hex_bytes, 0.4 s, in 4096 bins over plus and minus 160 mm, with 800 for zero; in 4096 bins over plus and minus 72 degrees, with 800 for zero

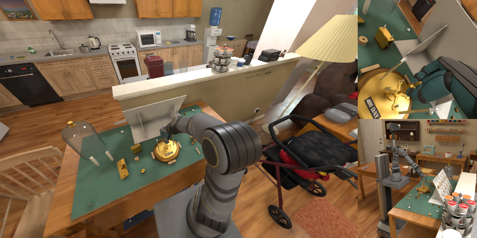R -78 567 440, 0 100 0, -70 0 72, 6, tips 14 28 104, 17 50 106, 3 45 105. Base. Camera 709, 0 68 73, 100 0 0

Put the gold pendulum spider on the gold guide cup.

7F9802835800814821FFF7F3812801800800800800800800800800800
